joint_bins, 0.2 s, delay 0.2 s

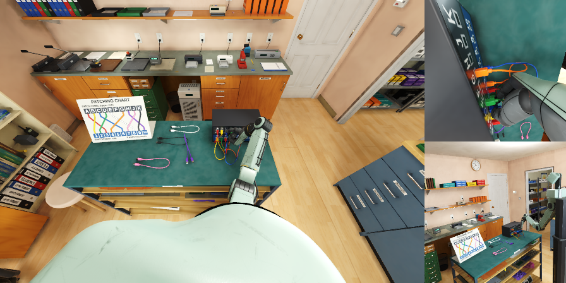R joints -7 31 80 41 -103 131, 675 253 995, 21 94 -26, -32 -18 -93, 0, tips 14 51 146, 23 74 151, 8 54 76, -13 51 67. Torso joints 703. Base. Head 30 52. Camera 93 35 1677, 53 31 -79, 50 -87 0

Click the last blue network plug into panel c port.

130 135 117 132 122 118 0 128 128 128 128 128 128 128 128 128 128 128 128 128 128 128 128 128 128
